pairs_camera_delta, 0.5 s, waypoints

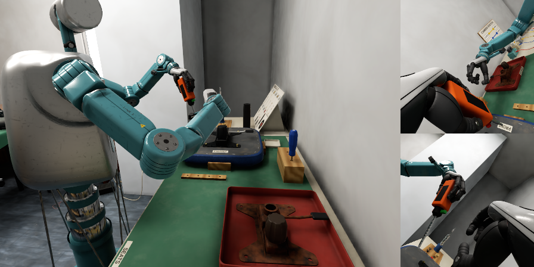R 35 -107 965, 1 37 93, -5 -93 37, 8, tips 18 30 106, 18 64 108, 6 43 74. L -63 -195 1075, 33 95 -2, -58 21 79, 36, tips 15 -22 124, 21 -72 126, 4 -73 125. Base. Camera 492, -5 -95 -32

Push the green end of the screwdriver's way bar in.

R: position x=+0 y=+0 z=+1 grip=-1 middle middle_x=+0 middle_y=+1 middle_z=+0 | L: position x=+0 y=-1 z=+0 rotation rx=+0.1 ry=+0.5 rz=+0.1 grip=-15 thumb thumb_x=+4 thumb_y=-30 thumb_z=-10 index index_x=-2 index_y=+24 index_z=-8 middle middle_x=-1 middle_y=+7 middle_z=-2 | base forward=+39 left=+53 turn_left=-9.3
